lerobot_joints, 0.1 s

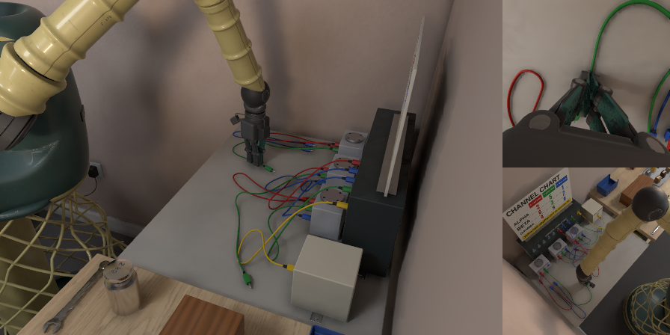R joints 133 -3 17 107 -23 -28 92, 694 -55 19, 0 0 -100, 85 53 0, 3. Torso joints 636. Base. Camera 401 -1113 709, 21 81 -55, 97 -26 0
{"j1.pos": 132.6, "j2.pos": -2.9, "j3.pos": 16.8, "j4.pos": 107.4, "j5.pos": -22.9, "j6.pos": -27.9, "j7.pos": 92.4, "grip.pos": 3, "t1.pos": 636.4, "forward.pos": 0.0, "left.pos": 0.0, "turn_left.pos": 0.0}

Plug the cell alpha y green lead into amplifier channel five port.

{"j1.pos": 132.6, "j2.pos": -2.9, "j3.pos": 16.8, "j4.pos": 107.4, "j5.pos": -22.9, "j6.pos": -27.9, "j7.pos": 92.3, "grip.pos": 0, "t1.pos": 636.4, "forward.pos": 0.2, "left.pos": 0.0, "turn_left.pos": 0.0}
